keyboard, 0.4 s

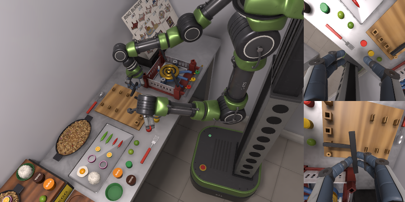R -188 1041 875, -13 99 -3, -95 -12 28, 5, tips 0 -11 144, 12 11 147, -12 11 146. L -106 999 629, 0 100 0, -17 0 99, 43, tips 0 31 145, 12 -30 147, -12 -30 147. Base. Camera 2011, -7 80 59, 100 9 0

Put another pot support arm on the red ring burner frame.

R> a11 r9 w24 i4 q33 j6 x5 thumb 0 0 1 index 0 -1 -1 L> x1
